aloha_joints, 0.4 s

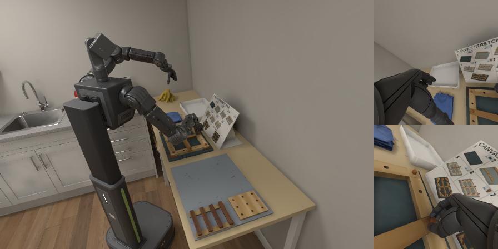R joints 18 29 -27 80 17 -52 30, 563 -271 870, 1 2 -100, 99 -10 1, 9, tips 13 28 104, 20 49 105, 5 50 105, -8 34 50, -18 33 45. L joints 123 1 -111 82 88 -69 83, 550 -91 1277, 0 0 -100, -100 0 0, 81, tips 13 10 103, 18 -89 104, 3 -90 105, -11 -90 102, -24 -88 86. Torso joints 885. Base. Camera -592 -925 1682, 73 48 -48, 50 -86 -8
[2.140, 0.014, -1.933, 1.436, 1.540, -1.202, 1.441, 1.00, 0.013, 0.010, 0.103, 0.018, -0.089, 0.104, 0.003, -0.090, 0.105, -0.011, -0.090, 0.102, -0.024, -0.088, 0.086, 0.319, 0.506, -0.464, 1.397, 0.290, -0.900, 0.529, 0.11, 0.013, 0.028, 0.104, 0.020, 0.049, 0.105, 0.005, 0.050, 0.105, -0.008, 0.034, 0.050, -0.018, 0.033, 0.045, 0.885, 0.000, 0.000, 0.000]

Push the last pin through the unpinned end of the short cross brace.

[2.140, 0.014, -1.933, 1.435, 1.540, -1.202, 1.441, 1.00, 0.013, 0.010, 0.103, 0.018, -0.089, 0.104, 0.003, -0.090, 0.105, -0.011, -0.090, 0.102, -0.024, -0.088, 0.086, 0.315, 0.511, -0.462, 1.400, 0.294, -0.899, 0.528, 0.12, 0.013, 0.027, 0.104, 0.020, 0.050, 0.105, 0.005, 0.051, 0.105, -0.008, 0.034, 0.050, -0.018, 0.034, 0.045, 0.884, 0.000, 0.000, 0.000]
